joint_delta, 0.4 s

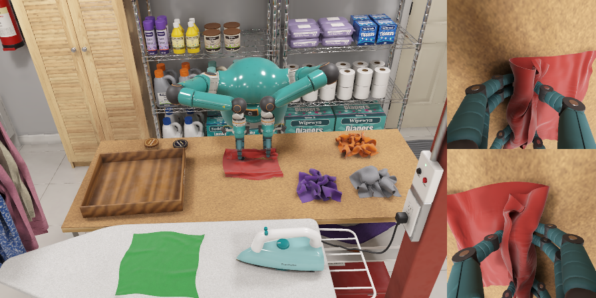R joints 131 57 -85 108 98 -83 -100, 499 -73 26, 13 -1 -99, -99 1 -13, 42, tips 0 -36 145, 12 25 146, -12 21 148. L joints 148 53 -106 107 -72 69 77, 500 56 29, 14 0 -99, 99 0 14, 27, tips 0 26 144, 12 -18 146, -12 -18 147. Torso joints 334. Base. Camera 1967 -32 1102, -81 -6 -58, -4 100 -5

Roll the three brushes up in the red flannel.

R498500499502496502501485t500507499i500498499m500493498 L494496498495500498497485t500489497i500510497m500511496 B500500500
